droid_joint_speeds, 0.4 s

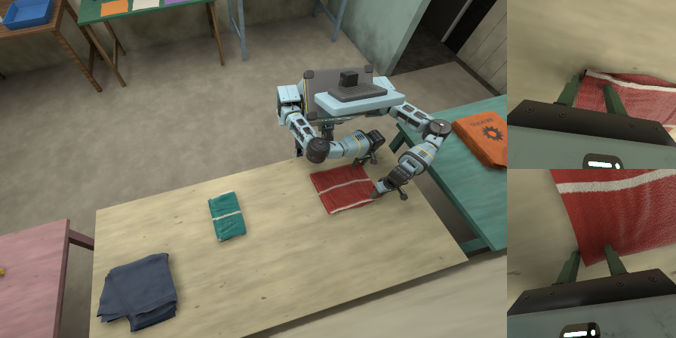R joints 130 -11 -94 95 -88 91 -85, 370 123 821, 9 -9 -99, 18 -98 10, 46. L joints 132 36 -100 94 98 -79 67, 563 163 820, 2 -9 -100, 17 -98 9, 46. Torso joints 289. Base. Camera 1021 -486 2000, -50 1 -86, 9 99 -4

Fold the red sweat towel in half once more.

[-0.02, 0.00, -0.02, 0.00, -0.02, -0.02, 0.00, 0.58, -0.02, 0.00, -0.01, 0.00, -0.02, 0.02, 0.00, 0.58, 0.000, 0.000, 0.000, 0.000]
